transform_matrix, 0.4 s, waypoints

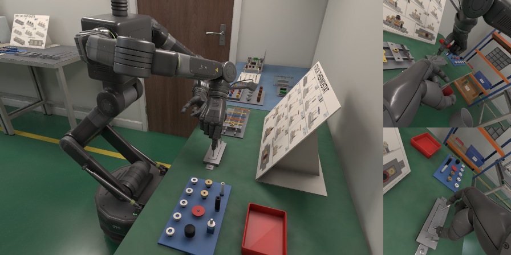R 510 -297 58, 0 -1 -100, -1 -100 1, 37, tips 15 12 124, 15 83 125, 6 45 63, -10 43 56, -22 42 51. L 368 -153 69, -42 -88 -21, -90 43 0, 19, tips 15 -23 125, 15 -71 125, 6 -44 74, -10 -40 66, -21 -39 60. Base. Camera 628 -962 491, -25 83 -50, 95 30 1
right matrix: 1.000 -0.007 0.001 0.510 -0.007 -1.000 -0.014 -0.297 0.001 0.014 -1.000 0.058; gripper: 0.037; thumb: 0.015 0.012 0.124; index: 0.015 0.083 0.125; middle: 0.006 0.045 0.063; ring: -0.010 0.043 0.056; little: -0.022 0.042 0.051
left matrix: -0.087 -0.901 -0.425 0.368 -0.189 0.433 -0.881 -0.153 0.978 0.004 -0.208 0.069; gripper: 0.019; thumb: 0.015 -0.023 0.125; index: 0.015 -0.071 0.125; middle: 0.006 -0.044 0.074; ring: -0.010 -0.040 0.066; little: -0.021 -0.039 0.060
base: 0.000 0.000 0.000

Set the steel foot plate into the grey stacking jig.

right matrix: 1.000 -0.007 -0.002 0.511 -0.007 -1.000 -0.010 -0.297 -0.002 0.010 -1.000 0.060; gripper: 0.040; thumb: 0.015 0.010 0.125; index: 0.015 0.087 0.125; little: -0.021 0.041 0.052
left matrix: -0.087 -0.901 -0.425 0.368 -0.189 0.433 -0.881 -0.153 0.978 0.004 -0.208 0.070; gripper: 0.020; index: 0.014 -0.071 0.125; middle: 0.006 -0.044 0.075; ring: -0.010 -0.041 0.066
